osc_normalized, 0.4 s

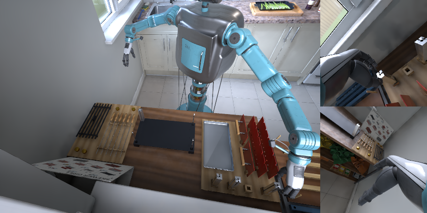R 386 -403 217, 0 0 -100, 90 43 0, 96, tips 15 -12 123, 21 106 124, 4 106 125. L 412 765 169, 0 0 -100, -77 -64 0, 38, tips 15 -20 125, 24 -73 126, 7 -74 126. Base. Camera 869 610 921, -37 -53 -76, -76 65 -8

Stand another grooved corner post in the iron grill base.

[0.000, 0.000, 0.000, 0.000, 0.000, 0.000, -1.00, 0.000, 0.000, 0.000, 0.000, 0.000, 0.000, 0.000, 0.000, 0.000, -0.007, -0.007, -0.117, 0.000, 0.000, 0.000, 0.20, 0.000, 0.000, 0.000, 0.000, 0.000, 0.000, 0.000, 0.000, 0.000, 0.000, 0.000, 0.000]
